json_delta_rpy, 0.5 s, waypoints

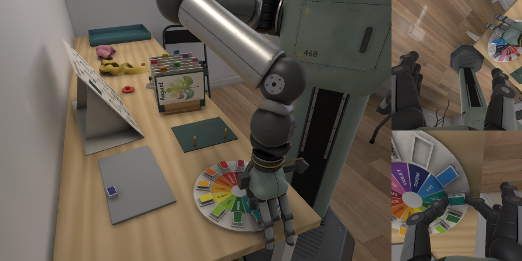R 498 -24 29, 1 0 -100, 59 81 1, 26, tips 0 -23 145, 23 82 144, 0 21 146, -23 78 145. L 443 200 319, 0 0 -100, 0 -100 0, 126, tips 0 76 145, 23 -74 147, 0 -74 147, -23 -74 147. Base. Camera 886 87 515, -68 -48 -56, -56 83 -3

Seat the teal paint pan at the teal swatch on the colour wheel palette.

{"right": {"position": {"x": 0.0, "y": 0.2, "z": -0.1}, "grip": 0.23, "thumb": {"thumb_x": 0.0, "thumb_y": -1.0, "thumb_z": 0.0}, "index": {"index_x": 0.0, "index_y": -0.4, "index_z": 0.2}, "middle": {"middle_x": 0.0, "middle_y": 1.1, "middle_z": 0.0}, "ring": {"ring_x": 0.0, "ring_y": -0.4, "ring_z": 0.2}}, "left": {"position": {"x": 0.0, "y": -0.1, "z": 0.0}, "rotation": {"roll": 0.0, "pitch": -0.1, "yaw": 0.0}}, "base": {"forward": 0.0, "left": 0.1, "turn_left": 0.0}}
